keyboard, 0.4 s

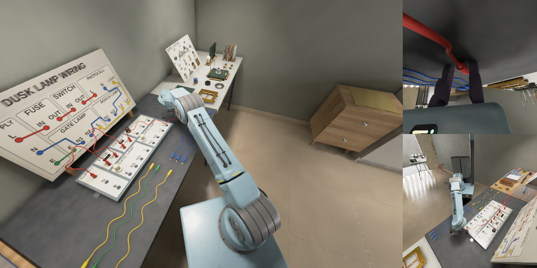R -134 664 720, 31 93 21, -56 1 83, 27. Base. Camera 678, 0 76 65, 100 0 0

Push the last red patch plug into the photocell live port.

> f1 x27
